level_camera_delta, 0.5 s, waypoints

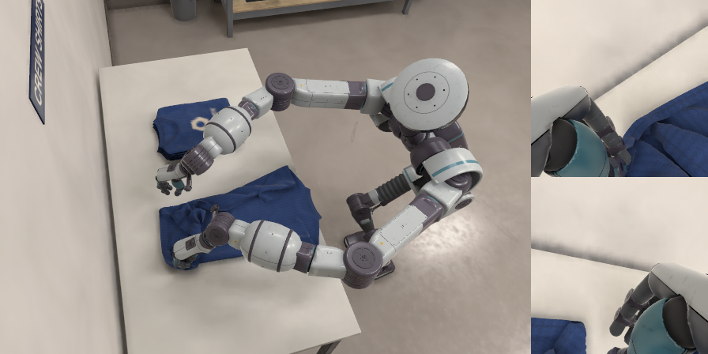R -276 1406 903, 1 100 0, -96 1 29, 15, tips 21 40 153, 30 76 154, 5 75 154. L -185 1435 634, 0 100 1, 96 0 27, 0, tips 20 -59 149, 29 -67 154, 5 -68 154. Base. Camera 1509, 5 82 57, 100 -6 0

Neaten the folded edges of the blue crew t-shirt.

R513502478501517500512t500493500i500506500m500506500 L489482448500500500500t506477488i500521490m501511494 B500500500
